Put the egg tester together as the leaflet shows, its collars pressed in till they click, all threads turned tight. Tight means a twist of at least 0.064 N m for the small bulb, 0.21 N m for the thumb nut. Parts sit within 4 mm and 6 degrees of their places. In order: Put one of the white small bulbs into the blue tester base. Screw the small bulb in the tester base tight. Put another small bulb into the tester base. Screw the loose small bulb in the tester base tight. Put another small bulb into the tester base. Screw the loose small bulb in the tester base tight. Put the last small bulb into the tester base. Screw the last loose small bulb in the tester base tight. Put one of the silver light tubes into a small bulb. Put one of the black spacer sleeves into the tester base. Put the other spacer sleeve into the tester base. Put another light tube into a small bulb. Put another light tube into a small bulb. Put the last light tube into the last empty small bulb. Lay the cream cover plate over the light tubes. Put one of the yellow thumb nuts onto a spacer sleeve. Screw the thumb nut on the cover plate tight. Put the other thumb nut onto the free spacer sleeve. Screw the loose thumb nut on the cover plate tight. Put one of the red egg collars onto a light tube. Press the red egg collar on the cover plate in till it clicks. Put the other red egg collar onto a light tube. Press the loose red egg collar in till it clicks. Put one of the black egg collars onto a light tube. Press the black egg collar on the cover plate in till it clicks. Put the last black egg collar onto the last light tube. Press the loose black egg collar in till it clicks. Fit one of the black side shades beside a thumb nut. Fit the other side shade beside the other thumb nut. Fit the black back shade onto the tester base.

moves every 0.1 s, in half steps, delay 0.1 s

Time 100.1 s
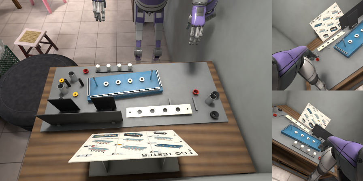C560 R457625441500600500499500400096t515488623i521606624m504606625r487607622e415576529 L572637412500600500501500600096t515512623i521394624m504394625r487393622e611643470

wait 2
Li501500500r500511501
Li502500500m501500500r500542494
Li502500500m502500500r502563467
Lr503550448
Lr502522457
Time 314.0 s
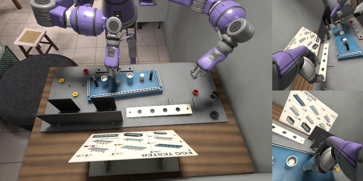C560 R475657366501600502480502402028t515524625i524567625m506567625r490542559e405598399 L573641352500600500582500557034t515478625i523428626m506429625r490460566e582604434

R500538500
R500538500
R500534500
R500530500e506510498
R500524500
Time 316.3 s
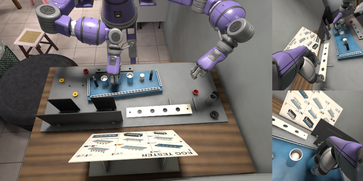C560 R475671366501600502480502402043t515517625i524575625m506576625r490541563e406606398 L573641352500600500582500557034t515478625i523428626m506429625r490460566e582605434

hold
hold
R500476500 L502478499
R496450500500498500500r500500501 L506462498500494500500t500502500i500498500m500497500
R476440492500486500500 L522486492500474500500t500505500i500495500m500495500
R449444483501474502500e433464525 L542526486500452500500i500496500
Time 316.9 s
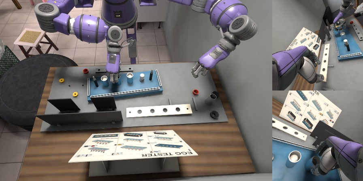C560 R475666366501600502480502402044t515517625i524576625m506576625r490540566e405603398 L573636352500600500581500559035t515478625i523428626m506428625r490460566e582603434

R422454474500462500500 L553554482501438502500
R405468469499454498500 L559562480500432500500
R396476466499450498500 L559570480500430500500
R392472463500448500500 L561570479500430500500
R392470463500448500500 L561568481499430498500
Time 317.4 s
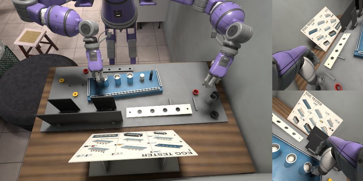C560 R454655359500600502516502401044t515517625i524576625m506576625r490540566e379599410 L587649347500600501538499592044t515483625i523424626m506424625r490460566e587607440

R393470465500448500500 L559566480499432498500
R396474466500450500500 L551560483497440499500
R395474465500450500500e466506536 L545554483499448498500e491506482
R395474465497448499500e481506522 L537546486499458498500
R400472467497450499500 L526534490499470498500
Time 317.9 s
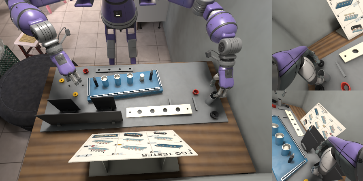C560 R429648351500600502555502417044t515517625i524576625m506576625r490540566e363602425 L600664343499600500486499599044t515483625i523424626m506424625r490460566e586611439

R412476471500456500500 L513520495500484500500
R423482476500460500500
R439486480498468501500 L502500499
R454490485499476503500
R473494491499486503500
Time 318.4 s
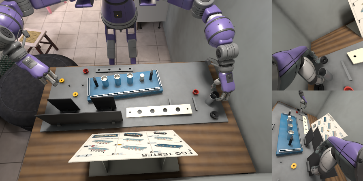C560 R403642342501600500585500447044t515517625i524576625m506576625r490540566e364604423 L605670341499600501468499595044t515483625i523424626m506424625r490460566e585612437

hold
hold
hold
hold
L500518500
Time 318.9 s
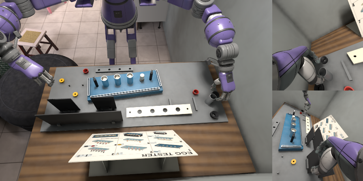C560 R400641341500600500588500453044t515517625i524576625m506576625r490540566e366604421 L605670341499600501468499595044t515483625i523424626m506424625r490460566e585612437

L500534500
L500540500
L498536501
L498528501
L500518500
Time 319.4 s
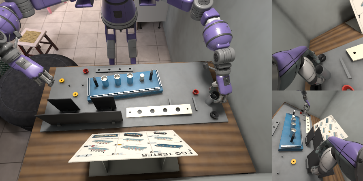C560 R400641341500600500588500453044t515517625i524576625m506576625r490540566e366604421 L605678341499600501468499595044t515483625i523424626m506424625r490460566e584615436

L500510500
hold
hold
Lt500496500i500503500m500503500
Lt500493500i500506500m500505500
Lm500505500
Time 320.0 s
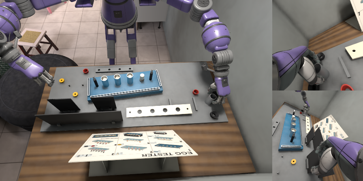C560 R400641341500600500588500452044t515517625i524576625m506576625r490540566e366604421 L605680341499600501468499595042t515482625i523425626m506424625r490460566e584616436

Lt500495500i500506500m500505500
Lt500496500i500506500m500505500
Lt499500500i500506500m500505500
Lt500499500i500502500m500501500
Lt501493498i500503499m500501499r500499499
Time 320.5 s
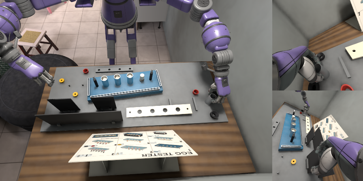C560 R400641341500600500588500452044t515517625i524576625m506576625r490540566e366604421 L605680341499600501468499595029t515477625i524432626m506432626r490460566e584616436

Lt501491498r501500497
Lt501491498i499504499m500503499
Lr500500497
Lt501493499i499505499r500500497
hold
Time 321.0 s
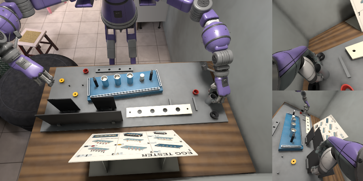C560 R400641341500600500588500452044t515517625i524576625m506576625r490540566e366604421 L605680341499600501468499595028t515475624i524432626m506432625r490460563e584616436

L500496500r500499498
L498476501
L491454503500502500500
L460448513500510500500
L429452522500518500500
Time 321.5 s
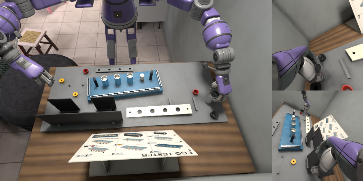C560 R400641341500600500588500452044t515517625i524576625m506576625r490540566e366604421 L604675342499600501468499595028t515475625i524432626m506432625r490459560e585614437

L407458531500522500500e524476542
L397460534500524500500e520478535
R500498500 L396464535500526500500e514482527
Re500492500 L395462533501526502500
L391464534501526502500
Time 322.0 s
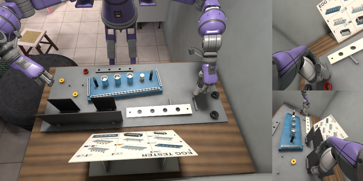C560 R400641341500600500588500452044t515517625i524576625m506576625r490540566e366604421 L581664349501600499487501599028t515475625i524432626m506432625r490459560e590608447

L395462533501526502500
L394464535503526501500
L393460534502526499500
L393462534500526500500
L395462533501524502500
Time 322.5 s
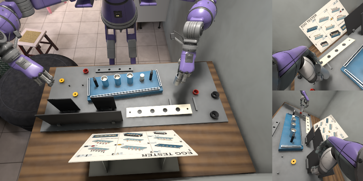C560 R400641341500600500588500452044t515517625i524576625m506576625r490540566e366603421 L555655357500600500508500600028t515475625i524432626m506432625r490459560e591605449

Re499500498 L395462533501524502500e487478477
L395462533501526502500e483474472
L397462534502526499500e479476467
L399466533502524499500e475478462
L414488528501520502500e477488466
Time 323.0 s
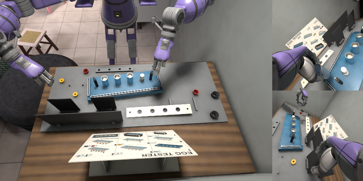C560 R400640341500600500588500452044t515517625i524576625m506576625r490540566e366603421 L527644366500600499531501595028t515475625i524432626m506432625r490459560e587600442

L435510520501516502500e481494473
R500500500 L464538511500510500500
L484554504
L498558501
L500546500501500502500
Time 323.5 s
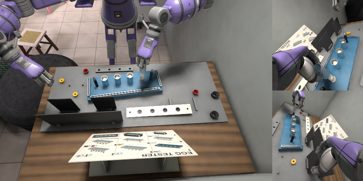C560 R400641341500600500588500452044t515517625i524576625m506576625r490540566e366603421 L510648372501600500545500589028t515475625i524432626m506432625r490459560e583600436

L500524500
hold
hold
L503506501499500503500
L505512502497500503500
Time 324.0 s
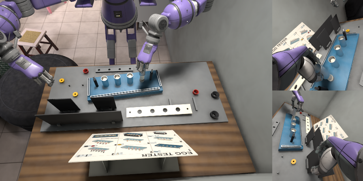C560 R400641341500600500588500452044t515517625i524576625m506576625r490540566e366603421 L510655372500600500545500589028t515475625i524432626m506432625r490459560e583603436

L505518502
L500524500498500501500
L499532498
L500540500
L500538500
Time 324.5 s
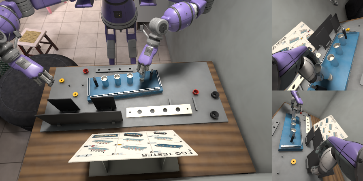C560 R400641341500600500588500452044t515517625i524576625m506576625r490540566e366603421 L510660372499600498545502589028t515475625i524432626m506432625r490459560e584606437

L500534500e496508495
L500528500
L500524500
L500522500
L500516500
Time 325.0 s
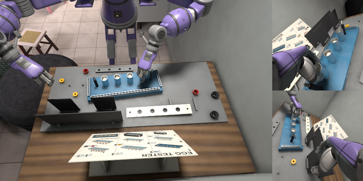C560 R400641341500600500588500452044t515517625i524576625m506576625r490540566e366603421 L510668372499600498545502589028t515475625i524432626m506432625r490459560e584609436

L500510500
L500508500
hold
hold
Lt501495499i500504499m500502499
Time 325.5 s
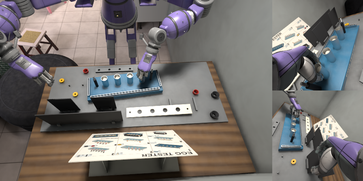C560 R400641341500600500588500452044t515517625i524576625m506576625r490540566e366603421 L510671372498600498545503589028t515475624i524432626m506432625r490459560e584610436

Lt500498500i500501500m500501500
Lt500501500i500499500m500499500
Lt500501500i500498500m500499500
Lt500502500i500498500m500498500
Lt500503500i500498500m500497500
Lt500505500i500494500m500494500r500500501
Lt500505500i500493500m500494500r500501503
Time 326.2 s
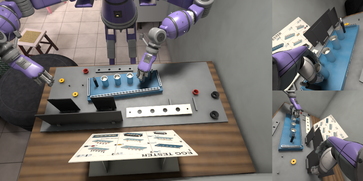C560 R400641341500600500588500452044t515517625i524576625m506576625r490540566e366603421 L510672372499600498545502589035t515478625i524429626m506428625r490459560e584611436

Li500495500r500501505
hold
Lr500500503
hold
Li500501500r500500501
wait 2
Lt500501500i499498500m500501500
Lt500507501i498491501m499511495
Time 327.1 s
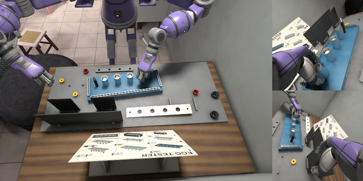C560 R400641341500600500588500452044t515517625i524576625m506576625r490540566e366603421 L510672372499600498545502589044t515483625i524424626m506423625r490460566e584610436

Lt500517501i495481501m499525479
Lt500524499i494477498m500530460
Lt500522497i494481496m500521459
Lm501514471
L500498504i498496499m501503490
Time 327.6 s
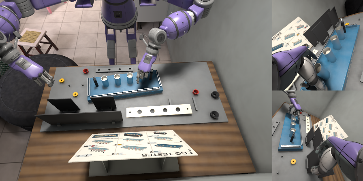C560 R400641341500600500588500452044t515517625i524576625m506576625r490540566e366603421 L510672372498600498545502589067t515509624i517397624m506456582r490460566e584610436

Li499499500m500500495
hold
hold
Lm500500499
L500486500
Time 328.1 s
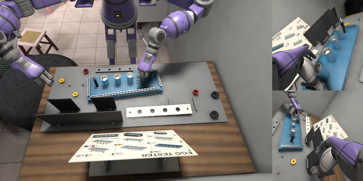C560 R400641341500600500588500452044t515517625i524576625m506576625r490540566e366603421 L510672372499600498545502589072t515512623i515394624m506456575r490460566e584610436

L500464500
L500436500t500489502i500505502
L500414500t500483502i499511502
L504416492499504498500t500484501i500511501e499462503
L511436477496514495500t500489500i500512500e498468501
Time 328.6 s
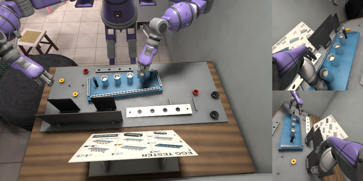C560 R400641341500600500588500452044t515517625i524576625m506576625r490540566e366603421 L510657372499600498545503589055t515500625i515403626m506456575r490460566e585606437

L522472456490528491500t500490500i500510500e497488497
L531510435484544485500t500493500i500511500e494508489
L538540424480554482500t501486499i501510500m500500499r500500499e492522484
L541552416478560481500t500499500i500500499r500500501e487530477
L543554416476558481500t500501500i500502500r500500501e481534471
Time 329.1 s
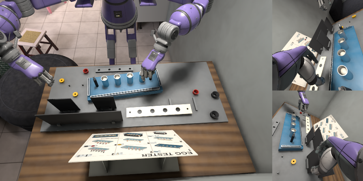C560 R400641341500600500588500452044t515517625i524576625m506576625r490540566e366603421 L517655359506599487570505571033t515486624i515419626m506456574r490460566e583604435

L543554416476558481500t500505500i499500500
L545552415475558479500t500502500m500500501
L543554420478556481500
L537552428478550482500
L528552445482540485500
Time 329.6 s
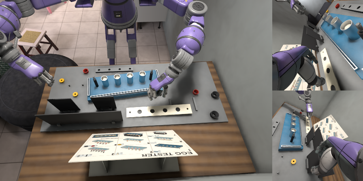C560 R400641341500600500588500452044t515517625i524576625m506576625r490540566e366603421 L529670333508592461598500520034t515487624i515419625m506456575r490460566e574616424

L521550464488524490500
L511550485494510496500
L503538497
L502520499499500498500
hold
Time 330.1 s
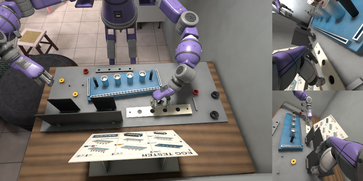C560 R400641341500600500588500452044t515517625i524576625m506576625r490540566e366603421 L532682327506588453600496505034t515487624i515419625m506456575r490460566e566625419

hold
hold
L498516501
L497534503e496510500
L497540503
L500534500
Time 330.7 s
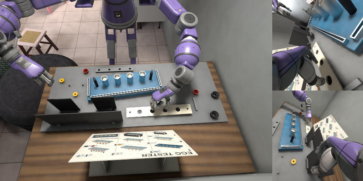C560 R400641341500600500588500452044t515517625i524576625m506576625r490540566e366603421 L532686327507588453600495505034t515487624i515419625m506456575r490460566e565627418

L500528500
L500518500
L500510500
hold
hold
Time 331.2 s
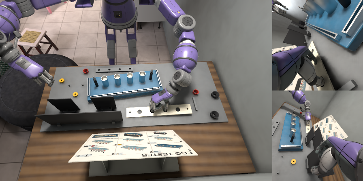C560 R400641341500600500588500452044t515517625i524576625m506576625r490540566e366603421 L532692327507588453600495505034t515487624i515419625m506456575r490460566e563630418

Lt500497500i500503500
Lt500495500i500505500
Li500505500
Lt500496500i500505500
Lt500496500i500505500
Lt500501500i500505500
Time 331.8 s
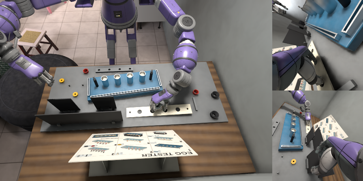C560 R400641341500600500588500452044t515517625i524576625m506576625r490540566e366603421 L532692327507588453600495505027t515483625i515425625m506457575r490460566e563630418

Lt500497499m500500499r500500499
Lt500492499i501508499m500500497r500500497
Lt500490499
Lt500489499i501509498m500500497r500500497
Lm500500497r500500497
Lm500500497r500500497
Lm500500497r500500497
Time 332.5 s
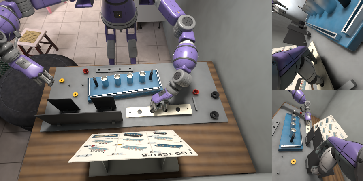C560 R400641341500600500588500452044t515517625i524576625m506576625r490540566e366603421 L532692327507588453600495505025t515482625i515426625m506456570r490460562e563630418

L500496500
L500474500m500500497r500499497
L500448500
L500424500t501491499m500500497r500499498
L500414500e517454504
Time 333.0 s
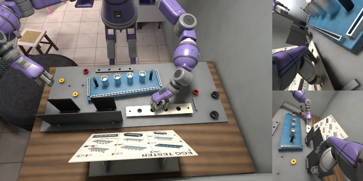C560 R400641341500600500588500452044t515517625i524576625m506576625r490540566e366603421 L532687327507588453600495505025t515482625i515426625m506456566r490459558e565627418

L500406500m500499498r500499499e516448503
L501408502e511454502
L498408501e507456502
L498410501e504456500
L494420507e505460502
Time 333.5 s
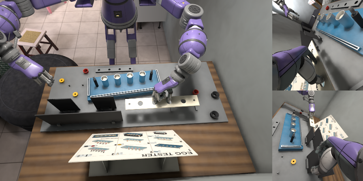C560 R400641341500600500588500452044t515517625i524576625m506576625r490540566e366603421 L532665327507588453600495505026t516482625i515426625m506456563r490458556e569615419

L484428514
L467452527500498500500
L455476538501496502500
L443492547501496502500
L433504555501496502500
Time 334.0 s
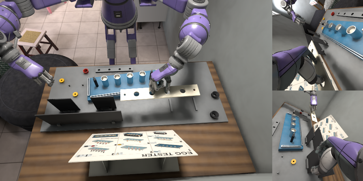C560 R400641341500600500588500452044t515517625i524576625m506576625r490540566e366603421 L526647333507588453600495507026t516482625i515426625m506455563r490458556e572607422

L431508560499496503500
L431508560500496504500e514488516
L431510560501496504500e508486510
L432510557e501488502
L432510557501496502500e497488499
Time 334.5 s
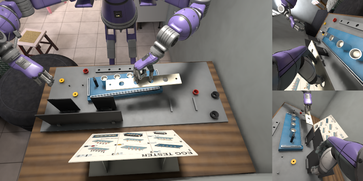C560 R400641341500600500588500452044t515517625i524576625m506576625r490540566e366603421 L508649348508588453599497511026t516482625i515426625m506455563r490458556e576605426

L431508560501496504500
L431508560501496504500
L432512557501496502500
L442514550
L458520537501498502500t499490498r500499499
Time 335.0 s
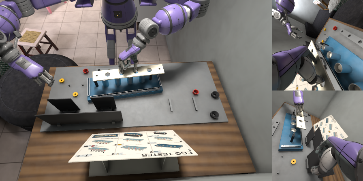C560 R400641341500600500588500452044t515517625i524576625m506576625r490540566e366603421 L490652363508588454599499515026t516482625i515426625m506455563r490458556e574603424

L478528521
L492532507
L498520501
L500506500
hold
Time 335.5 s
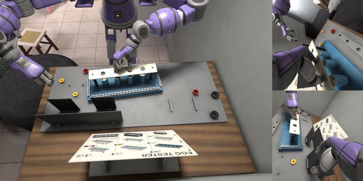C560 R400641341500600500588500452044t515517625i524576625m506576625r490540566e366603421 L484658369508589454599500516026t515482624i515426625m506455563r490457556e572606422

hold
L500506500498498501500e500498500
L501512502496496500500
L499510503
L501508502
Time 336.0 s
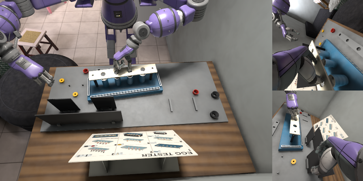C560 R400641341500600500588500452044t515517625i524576625m506576625r490540566e366603421 L484659369508588453599500517026t515482624i515426625m506455563r490457556e572606422

L500508500
L500508500
L500510500
L500510500t501491499
L500506500
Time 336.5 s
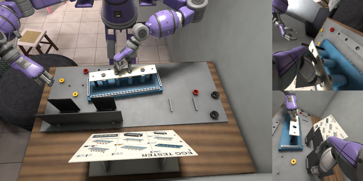C560 R400641341500600500588500452044t515517625i524576625m506576625r490540566e366603421 L484662369509588453598500517026t515482624i515426625m506455563r490457556e572608422

hold
hold
L500506500
L500512500
L500514500
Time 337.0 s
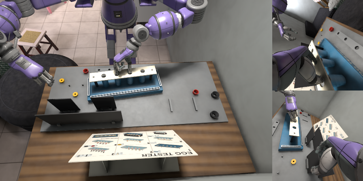C560 R400641341500600500588500452044t515517625i524576625m506576625r490540566e366603421 L484664369509588453598500517026t515482624i515426625m506455563r490457556e572609422

L500514500
L500514500
L500512500
L500508500
hold
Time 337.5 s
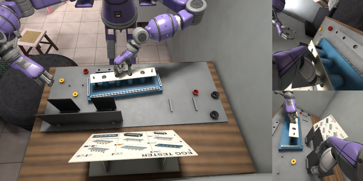C560 R400641341500600500588500452044t515517625i524576625m506576625r490540566e366603421 L484667369508588452598500517026t515482624i515427625m506455563r490457556e571611421

hold
Lt501495500i501504500
Lt501500500i500500501
Lt500501500i500499500
Lt500502500i500499500
Lt500502500i500498499
Lt500503500i500497500
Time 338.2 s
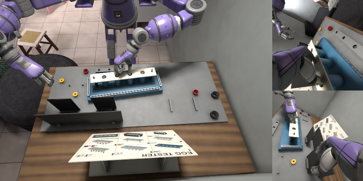C560 R400641341500600500588500452044t515517625i524576625m506576625r490540566e366603421 L484668369509588453598500517029t515484625i515425625m506455563r490457556e571611421

Lt500504500i500494500m500501504r500502504
Lt500503500m500500506r500503506
Lt500501500m500500506r500503507
Lm500500506r500501506
Lm500501505r500500504
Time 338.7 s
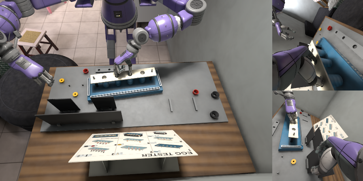C560 R400641341500600500588500452044t515517625i524576625m506576625r490540566e366603421 L484668369509588453598500517035t515488625i515419625m506456570r490460562e571611421

hold
Lr500500501
Lr500500501
hold
R500488500 L501488502
R499468503 L501466502
R497476514t500503499i500499500m500499499 L518452497503498501500
